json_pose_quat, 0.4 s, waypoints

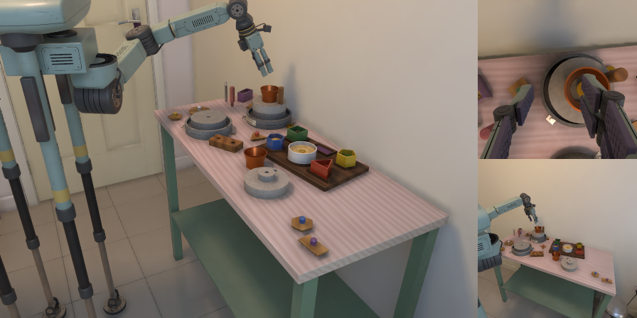R 775 312 200, 40 9 -91, 23 -97 0, 54. Base. Camera 475 -1202 650, 12 87 -48, 99 -14 0
{"arm": {"position": [0.775, 0.312, 0.200], "rotation": [0.023, -0.970, -0.116, -0.211], "gripper": 0.054}, "base": [0.000, 0.000, 0.000]}

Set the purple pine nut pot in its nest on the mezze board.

{"arm": {"position": [0.745, 0.457, 0.183], "rotation": [0.060, -0.933, -0.301, -0.190]}}
